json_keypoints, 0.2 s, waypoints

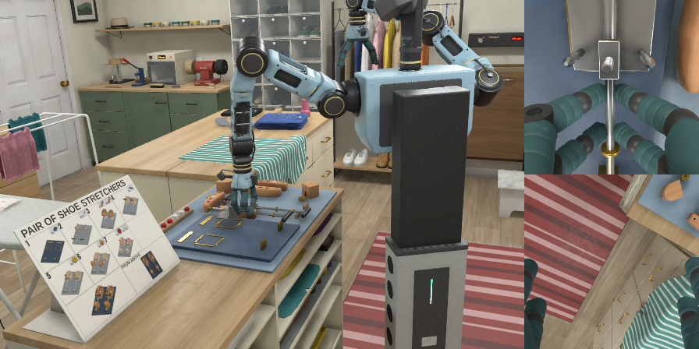R 469 63 1375, 0 0 -100, 0 100 0, 112, tips 19 -66 131, 19 66 131, -19 66 131, -19 -66 131. L 122 531 957, -2 0 -100, 88 -47 -2, 3, tips 19 8 131, 19 -11 131, -19 -10 131, -19 8 131. Base. Camera -1503 590 1605, 95 -7 -31, -9 -99 -5
{"right": {"points": [469.0, 62.8, 1495.0, 468.9, -3.3, 1375.1, 468.9, 128.4, 1374.9], "thumb": [18.6, -65.9, 131.2], "index": [18.6, 65.7, 131.2], "middle": [-18.6, 65.7, 131.2], "ring": [-18.6, -65.7, 131.2]}, "left": {"points": [125.2, 530.6, 1077.0, 132.4, 525.8, 956.8, 112.5, 536.5, 957.3], "thumb": [18.6, 8.1, 131.2], "index": [18.6, -10.6, 130.8], "middle": [-18.6, -10.4, 130.7], "ring": [-18.6, 8.5, 130.8]}, "base": [0.0, 0.0, 0.000]}

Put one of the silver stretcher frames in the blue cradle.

{"right": {"points": [469.5, 61.7, 1495.0, 469.4, -4.2, 1375.0, 469.4, 127.5, 1375.0]}, "left": {"points": [122.0, 527.5, 1055.2, 126.1, 523.9, 934.9, 108.6, 533.5, 935.7], "thumb": [18.6, -2.0, 126.9], "index": [18.6, 6.3, 122.9], "middle": [-18.6, 4.7, 123.4], "ring": [-18.6, -7.2, 122.9]}, "base": [-0.3, 0.5, -0.001]}
